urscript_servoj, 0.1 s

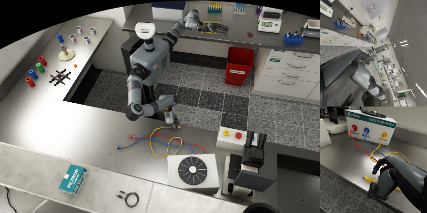R joints 73 73 -100 137 -148 86 -15, 404 -209 31, 34 22 -91, 44 -90 -5, 15, tips 17 25 108, 26 68 109, 6 44 75, -13 41 66. L joints -27 70 78 144 -117 63 -32, 415 313 543, 88 -45 17, -48 -85 24, 96, tips 17 13 122, 29 -106 123, 6 -107 125, -18 -107 121. Torso joints 743. Base. Camera 889 -934 1520, -38 44 -82, 81 58 -7
servoj([1.2718, 1.2791, -1.7463, 2.3900, -2.5813, 1.5005, -0.2576]) # right
rq_move(216) # right
set_thumb([0.017, 0.025, 0.108]) # right
set_index([0.026, 0.068, 0.109]) # right
set_middle([0.006, 0.044, 0.075]) # right
set_ring([-0.013, 0.041, 0.066]) # right
servoj([-0.4718, 1.2131, 1.3606, 2.5112, -2.0334, 1.0982, -0.5585]) # left
rq_move(0) # left
set_thumb([0.017, 0.013, 0.122]) # left
set_index([0.029, -0.106, 0.123]) # left
set_middle([0.006, -0.107, 0.125]) # left
set_ring([-0.018, -0.107, 0.121]) # left
set_torso([0.743])
set_base([0.000, 0.000, 0.0000])

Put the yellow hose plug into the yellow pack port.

servoj([1.2551, 1.2680, -1.7525, 2.3508, -2.5972, 1.4697, -0.2628]) # right
set_index([0.025, 0.068, 0.109]) # right
set_middle([0.006, 0.044, 0.074]) # right
set_ring([-0.014, 0.041, 0.066]) # right
servoj([-0.4718, 1.2155, 1.3589, 2.5104, -2.0351, 1.0980, -0.5566]) # left
